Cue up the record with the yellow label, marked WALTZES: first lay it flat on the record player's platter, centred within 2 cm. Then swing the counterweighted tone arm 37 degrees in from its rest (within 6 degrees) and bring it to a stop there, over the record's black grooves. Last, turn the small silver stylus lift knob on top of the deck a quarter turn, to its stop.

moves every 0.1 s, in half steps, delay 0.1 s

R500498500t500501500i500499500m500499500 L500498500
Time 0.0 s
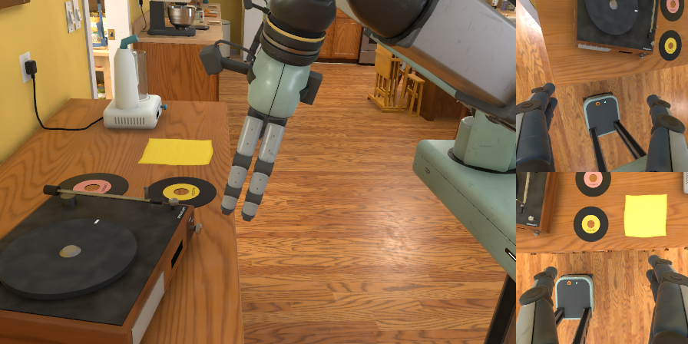C524 R503555522467594496490501600126t500425646i512574647m488574647e543509515 L501555375479594526512476596126t500575645i512426647m488426647e536508365

R494508499t500512500i500488500m500488500
R486522498500502496500
R471548495499504493500t500510499i500490499m500490499
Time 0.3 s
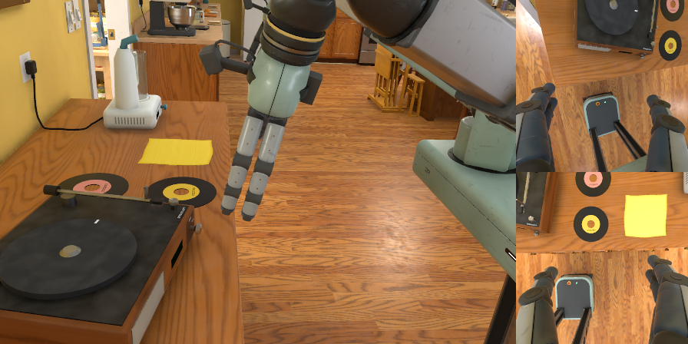C524 R503555522467594496490501600124t500428646i512570647m488570647e543509515 L501555375479594526512476596126t500575645i512426647m488426647e536508365

R456570495501506489500t500507499i500490499m500490499
R442592492500508487500t500506500i500489500m500489500
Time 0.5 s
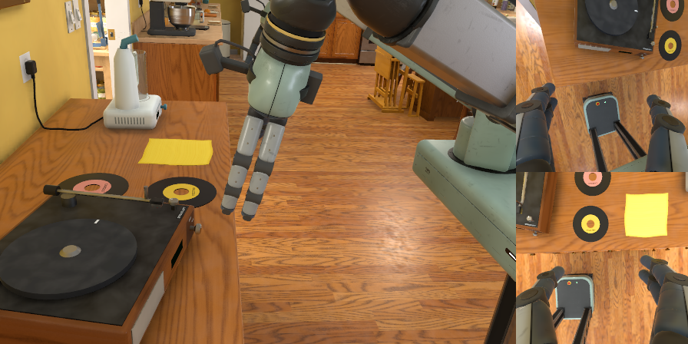C524 R501558522468595496491501600107t500437646i512561647m488561647e541511515 L501555375479594526512476596126t500575645i512426647m488426647e536508365

R433606492501510485500t500506500i500488500m500488500
R427616490501512483500t500506500i500495500m500495500
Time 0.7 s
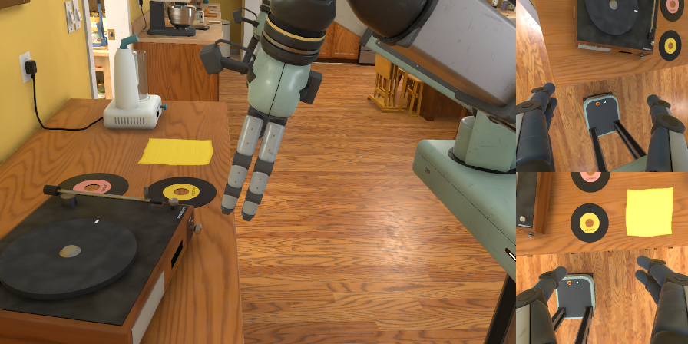C524 R496566522472596497493501600094t500442646i512553647m488553647e532518514 L501555375478594526512476596126t500575645i512426647m488426647e536508365

R426620489501512483500t500507500i500495500m500495500
R426622489501512483500t500508500i500496500m500496500
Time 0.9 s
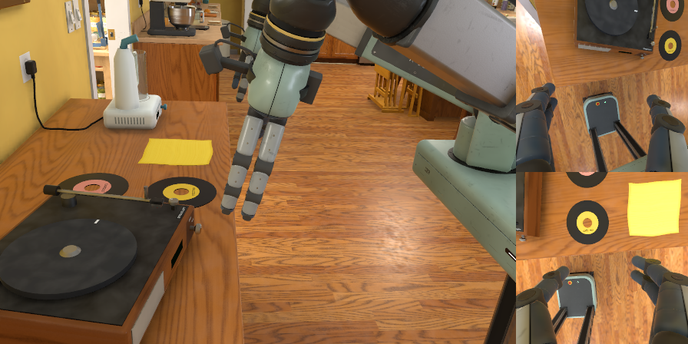C524 R492573521476597497496502600088t500444646i512549647m488549647e529521514 L501555375478594526512476596126t500575645i512426647m488426647e536508365

R426622489500512482500t500500501
R425622491500510482500t500510501i500488500m500488500
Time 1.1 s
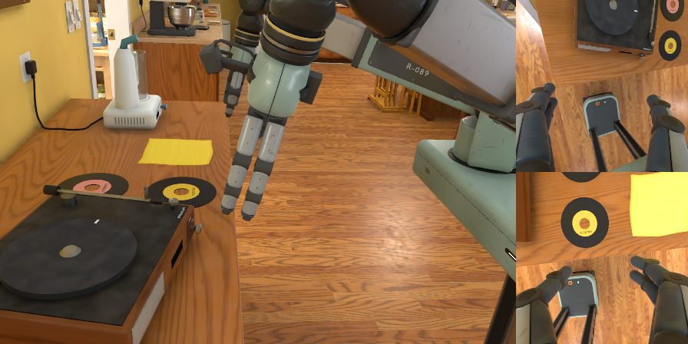C524 R486582520480598498499501600082t500449646i512548647m488548647e521528513 L501555375478594526512476596126t500575645i512426647m488426647e536508365

R425622491500510482500t500503500i500499500m500499500
R425618491501510483500t500503499
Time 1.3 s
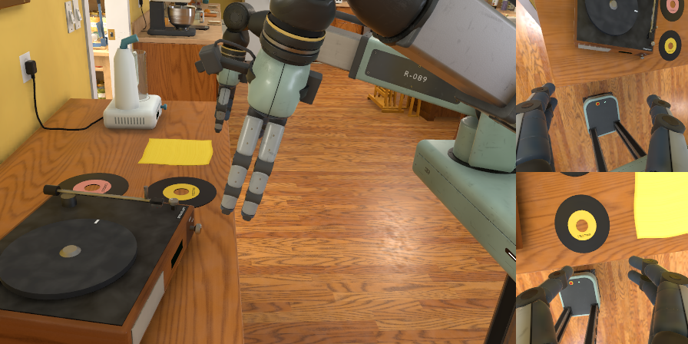C524 R480592520485599499502502600077t500450646i512544647m488544647e513536512 L501555375478594526512476596126t500575645i512426647m488426647e536508365

R429612491501510483500
R434604491502510486500
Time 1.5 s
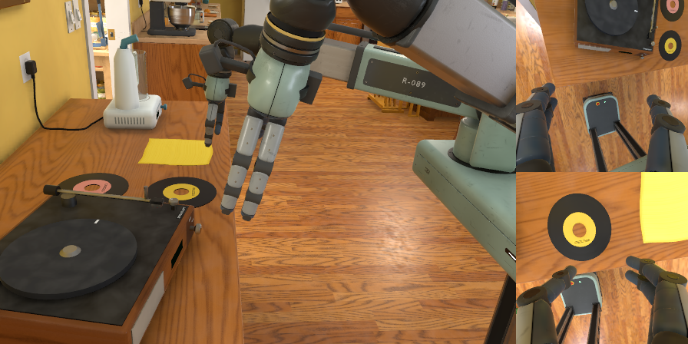C524 R475601519490599499505501600072t500454646i512543647m488543647e504543512 L501555375478594526512476596126t500575645i512426647m488426647e536508365

R436596490502508487500
R444582491501506489500
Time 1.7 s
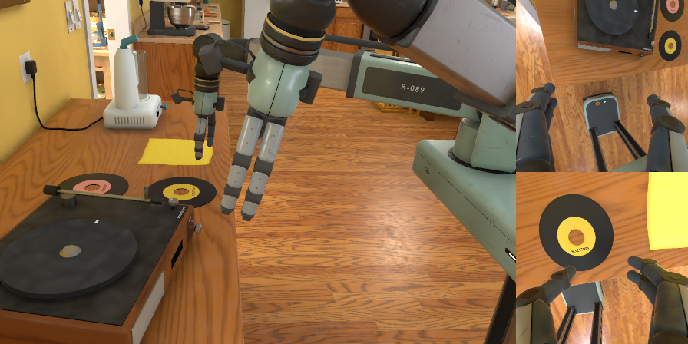C524 R468612518496600500508501600074t500453646i512545647m488545647e493553511 L501555375478594526512476596126t500575645i512426647m488426647e536508365

R456566495499506493500
R470544497500504496500
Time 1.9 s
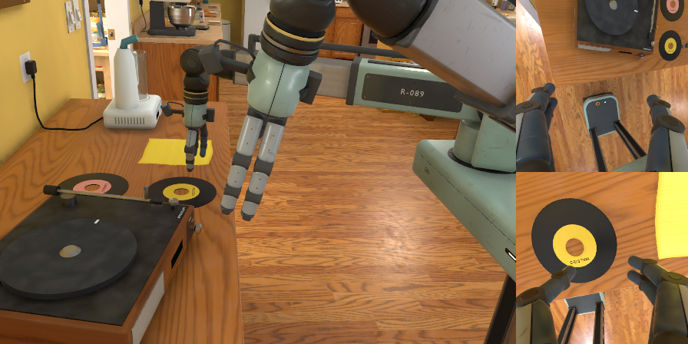C524 R465617518498600500510500600075t500453645i512545647m488545647e490556511 L501555375479594526512476596126t500575645i512426647m488426647e536508365

R484524497
hold
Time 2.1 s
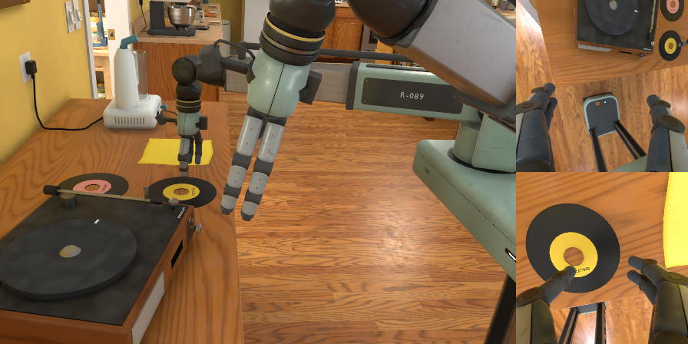C524 R462622517500600500511500599075t500453645i512545647m488545647e486560511 L501555375479594526512476596126t500575645i512426647m488426647e536508365

hold
hold
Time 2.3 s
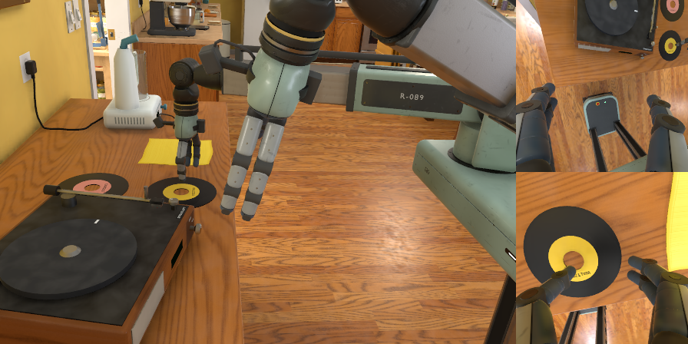C524 R461622517500600500511500599075t500453645i512545647m488545647e485560511 L501555375479594526512476596126t500575645i512426647m488426647e536508365

hold
hold
hold
R502496501
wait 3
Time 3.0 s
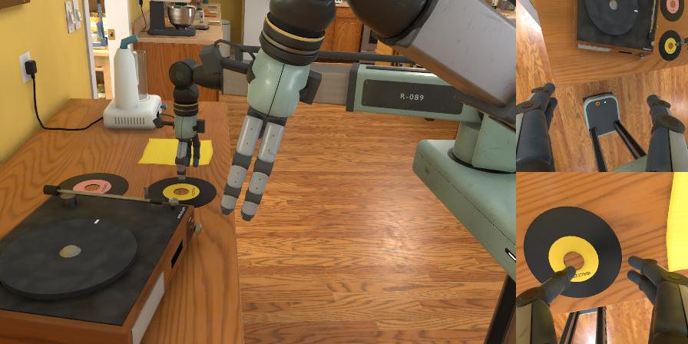C524 R461622517500600500511500599075t500453645i512545647m488545647e485560511 L501555375479594526512476596126t500575645i512426647m488426647e536508365

R500500500
R500512500
R500528500
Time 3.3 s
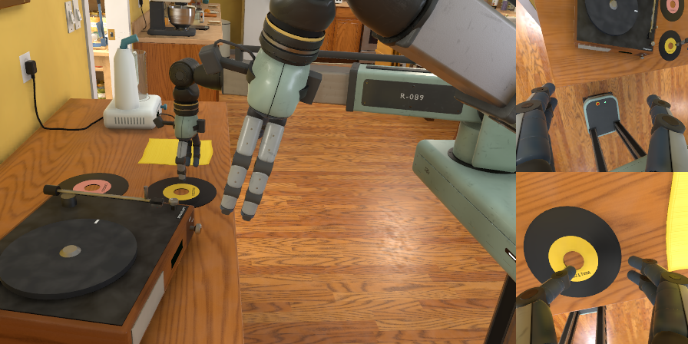C524 R461622517500600500511500599075t500453645i512545647m488545647e485560511 L501555375479594526512476596126t500575645i512426647m488426647e536508365

R500534500
R500534500
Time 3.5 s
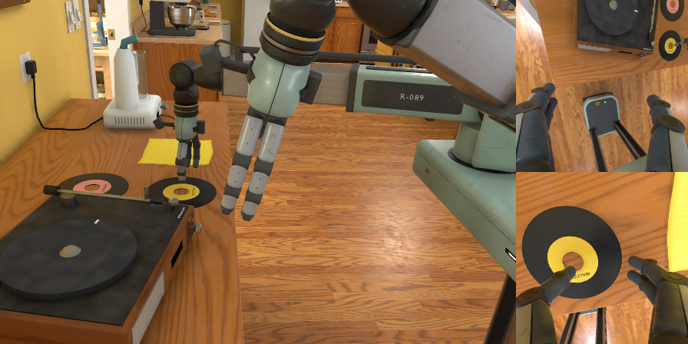C524 R461624517500600500511500599075t500453645i512545647m488545647e485562511 L501555375479594526512476596126t500575645i512426647m488426647e536508365

R500528500
R500522500
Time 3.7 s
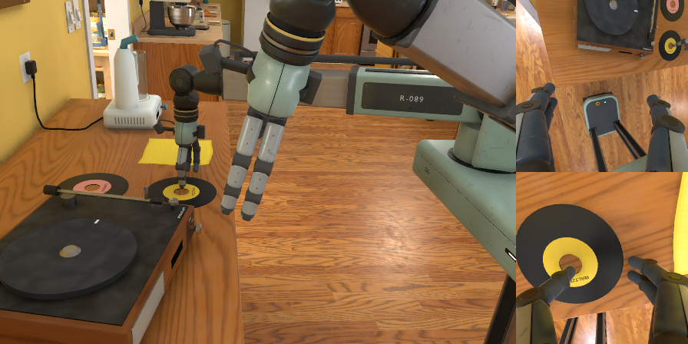C524 R461627517500600500511500599075t500453645i512545647m488545647e485565511 L501555375479594526512476596126t500575645i512426647m488426647e536508365

R500514500
hold
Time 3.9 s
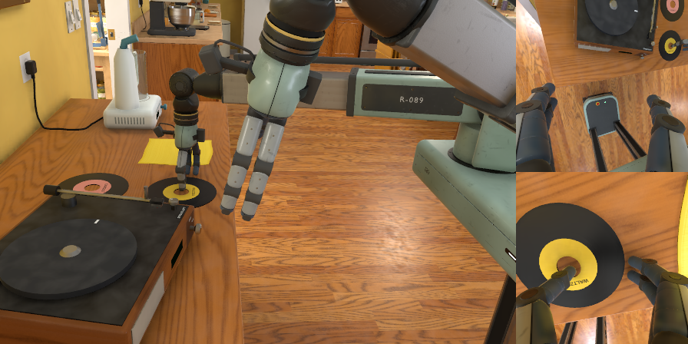C524 R461629517500600500511500599075t500453645i512545647m488545647e485566511 L501555375479594526512476596126t500575645i512426647m488426647e536508365

hold
R500504500
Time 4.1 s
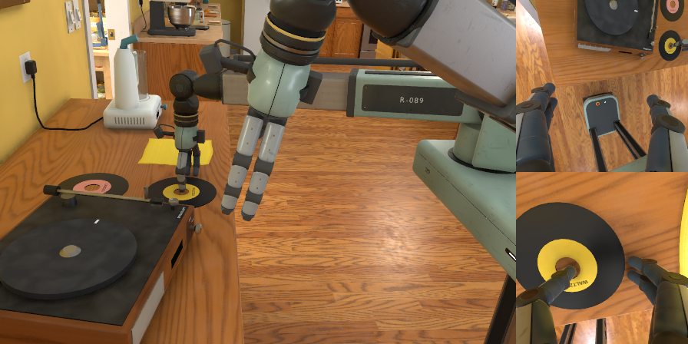C524 R461629517500600500511500599075t500453645i512545646m488545646e485566511 L501555375478594526512476596126t500575645i512426647m488426647e536508365

Ri500501500
hold
Rm500501500
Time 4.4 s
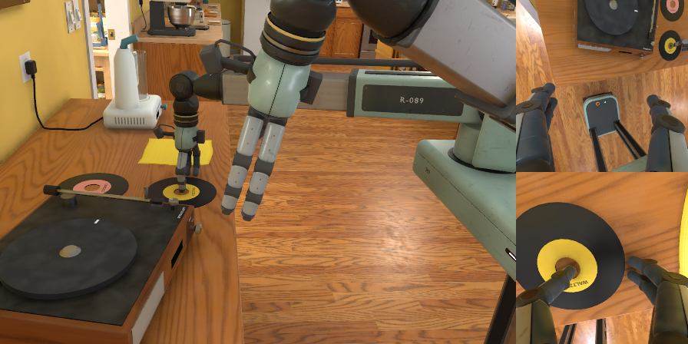C524 R461629517500600501511499599075t500453645i512545646m488545646e485566511 L501555375479594526512476596126t500575645i512426647m488426647e536508365

R500502500
R500500500t500504500i500495500m500495500
hold
Rt500505500
Rt500505500i500495500m500495500
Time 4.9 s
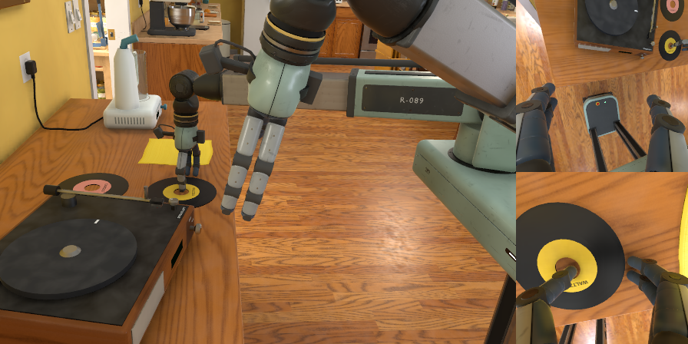C524 R461629517500600501511499599071t500455645i512543646m488543646e485566511 L501555375479594526512476596126t500575645i512426647m488426647e536508365

Rt500505500i500495500m500495500
Rt500505500i500495500m500495500
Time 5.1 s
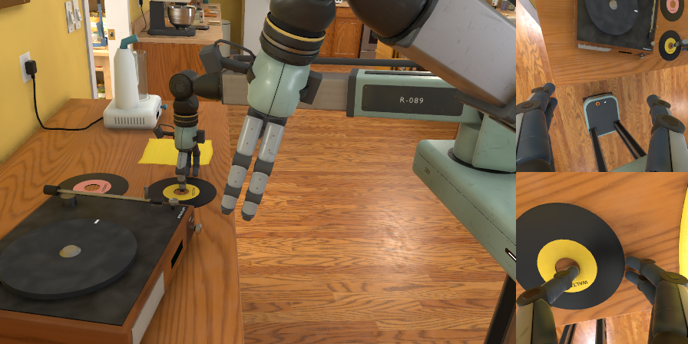C524 R461629517500600501511499599066t500458645i512541646m488541646e485566511 L501555375479594526512476596126t500575645i512426647m488426647e536508365

Rt500505500i500495500m500495500
Rt500505500i500495500m500495500
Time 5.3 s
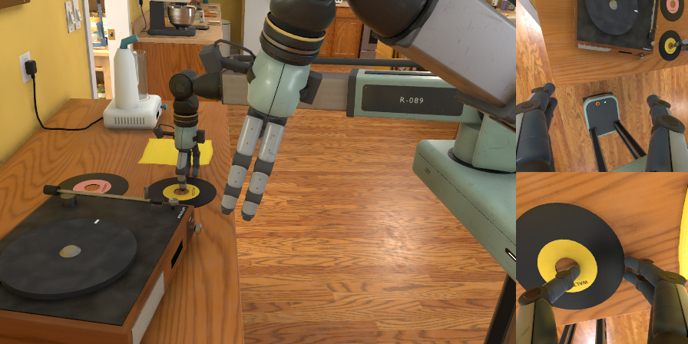C524 R461629517500600500511500599061t500460645i512539646m488539646e485566511 L501555375479594526512476596126t500575645i512426647m488426647e536508365

Rt500505500i500495500m500495500
Rt500505500i500495500m500495500
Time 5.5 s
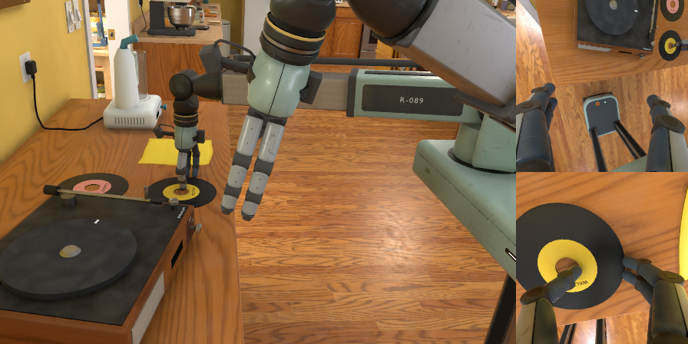C524 R461629517500600500511500599056t500463646i512536646m488536646e485566511 L501555375479594526512476596126t500575645i512426647m488426647e536508365

Rt500505500i500495500m500495500
Rt500505500i500495500m500495500
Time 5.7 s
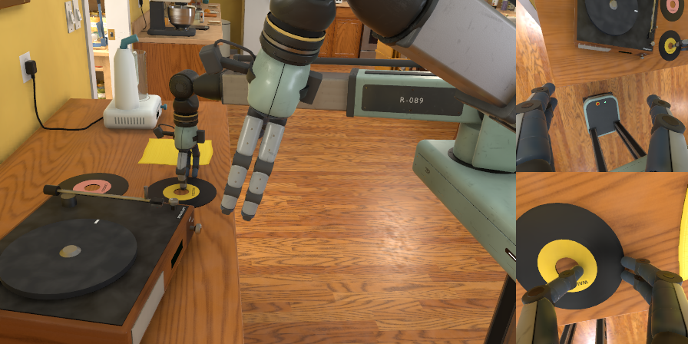C524 R461629517500600500511500599052t500465646i512535646m488535646e485566511 L501555375479594526512476596126t500575645i512426647m488426647e536508365

Rt500505500i500499500m500500501
Rt500501500
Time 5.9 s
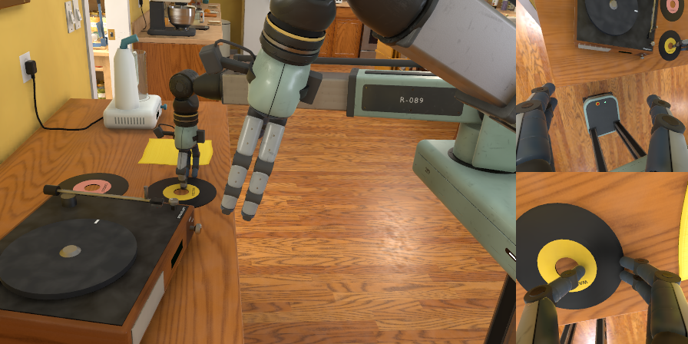C524 R461629518500600500511500599049t500467646i512533646m488533646e485566511 L501555375479594526512476596126t500575645i512426647m488426647e536508365

Rt500505499i500496500m500497500
Rt500509498i500493499m500493499
Rt500512497i500491498m500491498
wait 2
R502488501
R501474498
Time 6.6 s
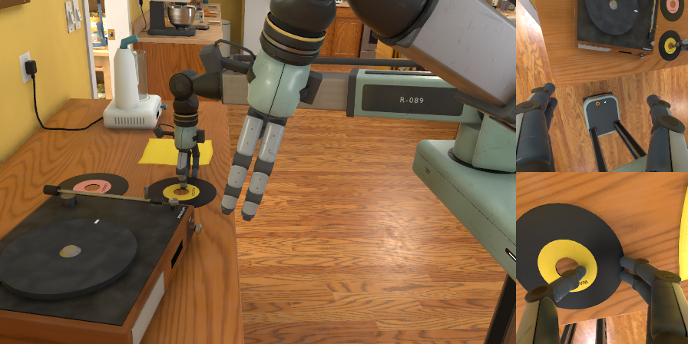C524 R461629517500600500511500599048t500468646i512534646m488534646e485566511 L501555375479594526512476596126t500575645i512426647m488426647e536508365

R501458494500502500500
R499446484499504502500
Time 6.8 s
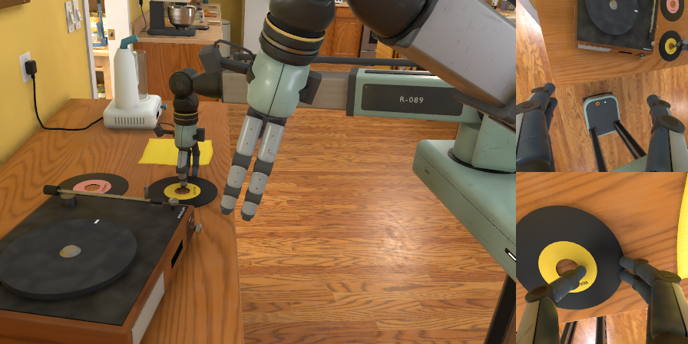C524 R461627517500600500511500599048t500469646i512533646m488534646e485565511 L501555375479594526512476596126t500575645i512426647m488426647e536508365

R497434470499510502500
R495422455496514503500
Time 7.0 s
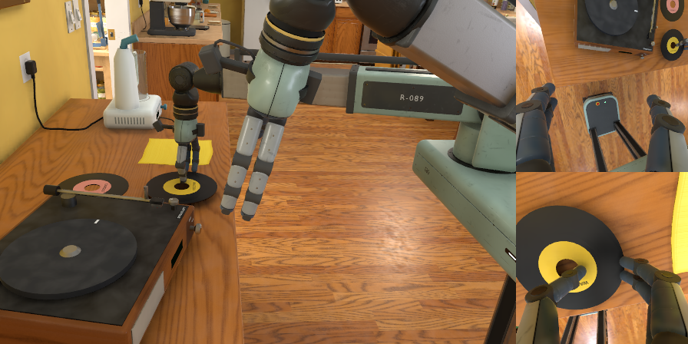C524 R461623516499600500512500599048t500469646i512533646m488534646e485562510 L501555375479594526512476596126t500575645i512426647m488426647e536508365

R493408441496518503500
R491396431497520505500
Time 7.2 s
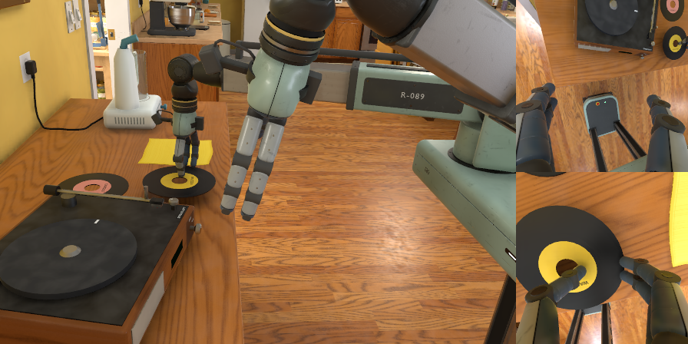C524 R460618513499600499516501599048t500469646i512533646m488534646e485558508 L501555375479594526512476596126t500575645i512426647m488426647e536508365

R491390425497522505500
R492390423497524505500
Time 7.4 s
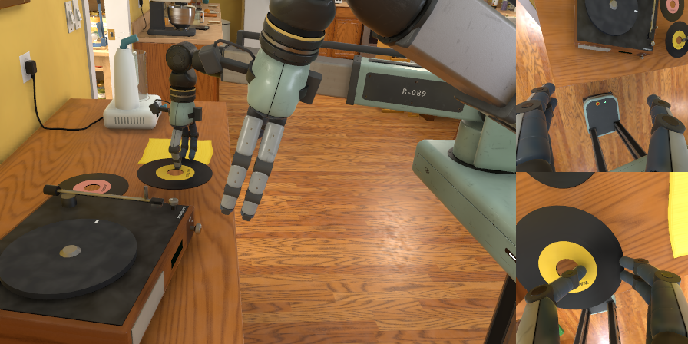C524 R459610508497600499522502598048t500469646i512533646m488534646e485551504 L501555375479594526512476596126t500575645i512426647m488426647e536508365

R490394418495526506500
R488402408495526506500
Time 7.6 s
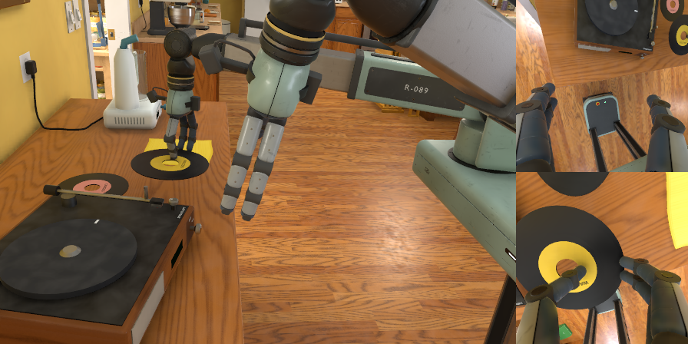C524 R459601502496600499528503596048t500469646i512533646m488534646e486544499 L501555375479594526512476596126t500575645i512426647m488426647e536508365

R486416394495528506500
R485434382495532506500
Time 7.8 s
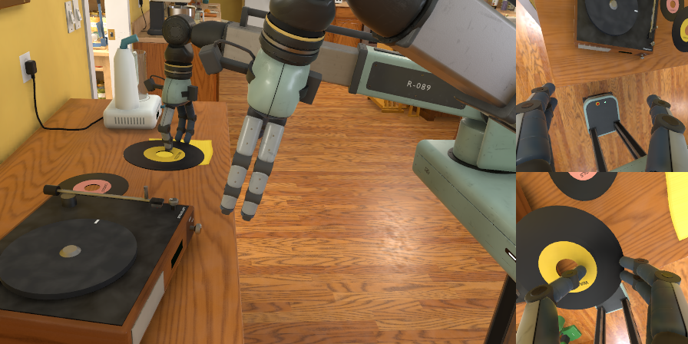C524 R458594495494600498534504594048t500469646i512533646m488534646e486538494 L501555375479594526512476596126t500575645i512426647m488426647e536508365

R484454371492534507500
R482470361492536507500
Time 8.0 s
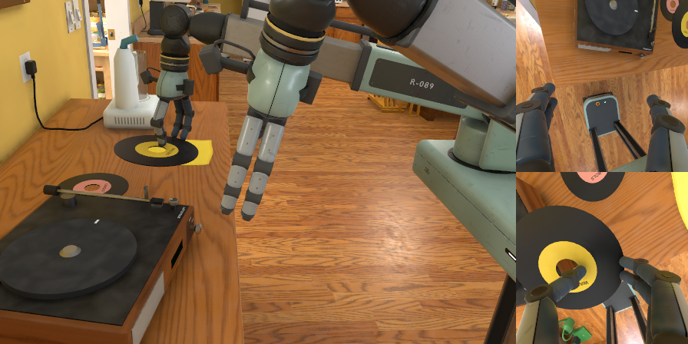C524 R456588483491600497544507589048t500469646i512533646m488534646e486532483 L501555375479594526512476596126t500575645i512426647m488426647e536508365

R482484356490536506500
R481492354490534506500
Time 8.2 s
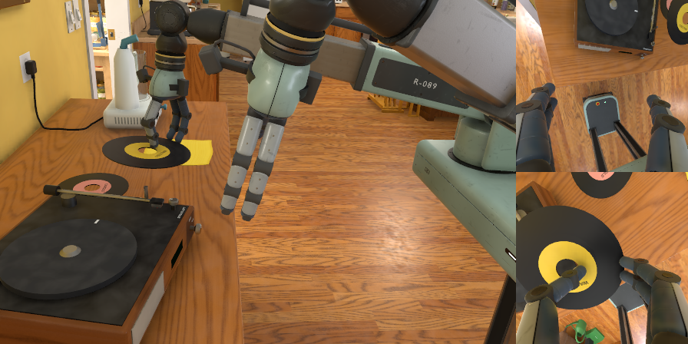C524 R455587472489599496552510585048t500469646i512533646m488534646e486530475 L501555375479594526512476596126t500575645i512426647m488426647e536508365

R483496355490534506500
R481498354491534509500
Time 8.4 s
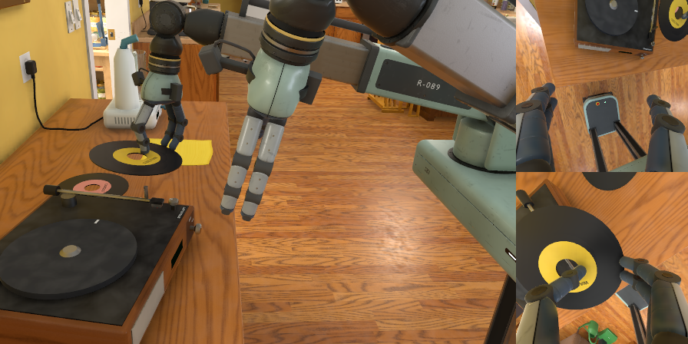C524 R453586464488599495558512581048t500469646i512533646m488534646e486530470 L501555375479594526512476596126t500575645i512426647m488426647e536508365

R483500355492536507500
R482500356491536509500
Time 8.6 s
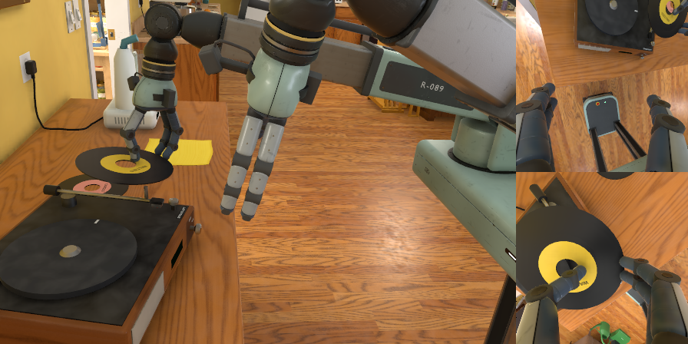C524 R451586450484599494567515573048t500469646i512533646m488534646e485531457 L501555375479594526512476596126t500575645i512426647m488426647e536508365

R483504363490536506500
R483510372489534508500
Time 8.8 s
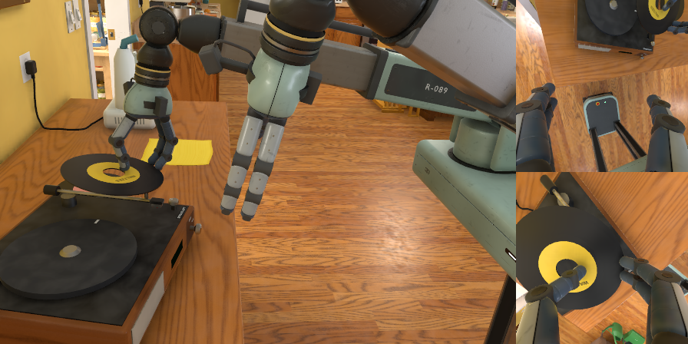C524 R450587442482598494572517568048t500469646i512533646m488534646e485531452 L501555375479594526512476596126t500575645i512426647m488426647e536508365

R487520388491528505500
R488530404489522504500
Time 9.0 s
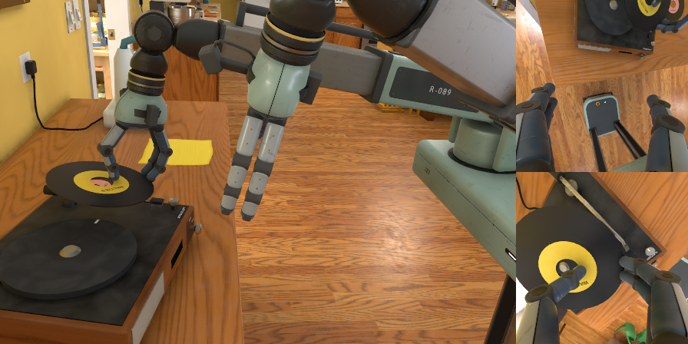C524 R449588430480598493578521559048t500469646i512533646m488534646e485532440 L501555375479594526512476596126t500575645i512426647m488426647e536508365

R490544420488516501500
R492552434488514501500
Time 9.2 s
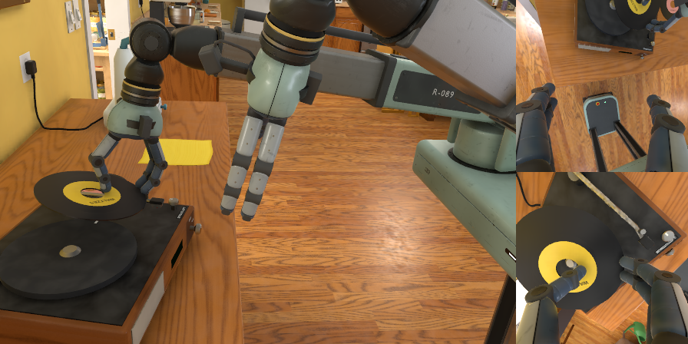C524 R448590424479597492580522555048t500469646i512533646m488534646e485533437 L501555375479594526512476596126t500575645i512426647m488426647e536508365

R494552446489510499500
R495544460491508500500
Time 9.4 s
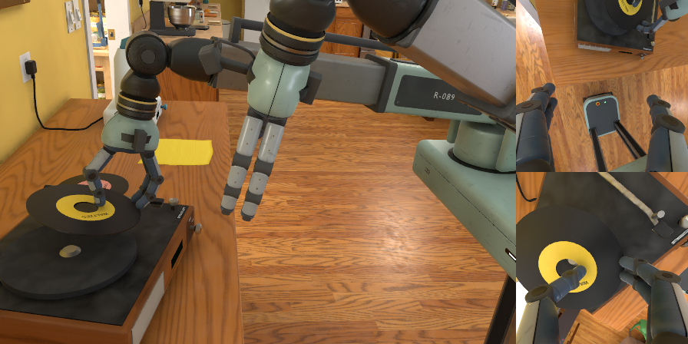C524 R447594419478597490582524552048t500469646i512533646m488534646e484537433 L501555375479594526512476596126t500575645i512426647m488426647e536508365

R497530474
R500514487497504501500
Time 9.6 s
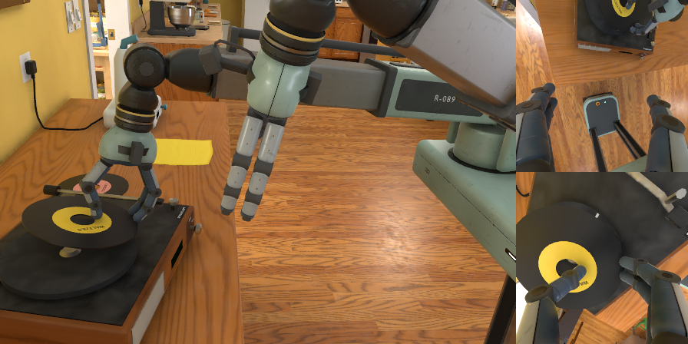C524 R447598416478597488584525549048t500469646i512533646m488534646e484542430 L501555375479594526512476596126t500575645i512426647m488426647e536508365

hold
hold
